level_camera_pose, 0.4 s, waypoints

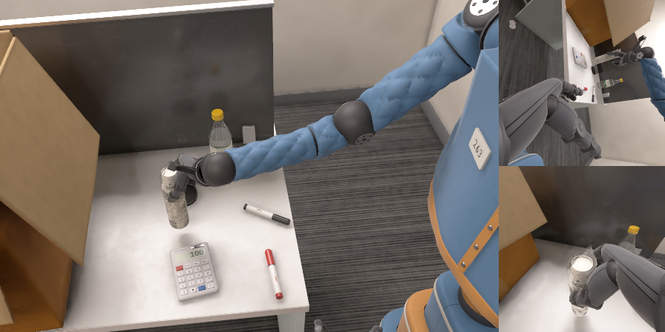R -224 829 790, -57 82 -4, -9 -1 100, 43, tips 17 16 124, 26 74 125, 6 76 125, -13 42 56. L 153 894 446, 28 -11 95, 85 -43 -30, 96, tips 17 13 122, 29 -106 123, 6 -107 125, -18 -107 121. Camera 1004, -3 70 72, 100 5 0
R444707447443582496491499600043t500500500i500500500m500500500r500500500 L538724361528489595585457470096t500500500i500500500m500500500r500500500

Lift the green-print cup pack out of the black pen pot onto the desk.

R444717447443582495491500600028t501515498i499493499m500492498
